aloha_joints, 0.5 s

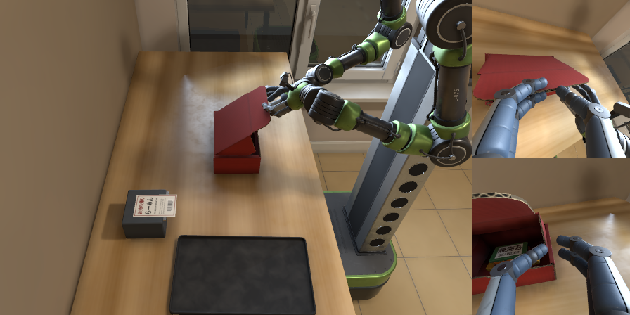R joints -29 -37 119 46 -9 56, 417 -107 122, 94 -10 -33, -11 -99 -1, 15, tips 0 -14 143, 12 17 146, -12 18 146. L joints -11 -27 136 66 -71 68, 392 16 210, 63 -47 -61, -35 -88 32, 13, tips 0 16 145, 12 -15 146, -12 -14 147. Torso joints 659. Base. Camera 568 947 928, -6 -69 -72, -100 5 3
[-0.186, -0.475, 2.370, 1.153, -1.239, 1.182, 0.11, 0.000, 0.016, 0.145, 0.012, -0.015, 0.146, -0.012, -0.014, 0.147, -0.505, -0.651, 2.080, 0.802, -0.153, 0.972, 0.12, 0.000, -0.014, 0.143, 0.012, 0.017, 0.146, -0.012, 0.018, 0.146, 0.659, 0.000, 0.000, 0.000]

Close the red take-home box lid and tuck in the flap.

[-0.188, -0.474, 2.367, 1.151, -1.236, 1.183, 0.10, 0.000, 0.015, 0.145, 0.012, -0.015, 0.146, -0.012, -0.014, 0.147, 0.012, -0.477, 2.243, 0.760, -0.991, 1.267, 0.19, 0.000, -0.020, 0.146, 0.012, 0.020, 0.146, -0.012, 0.020, 0.147, 0.659, 0.000, 0.000, 0.000]
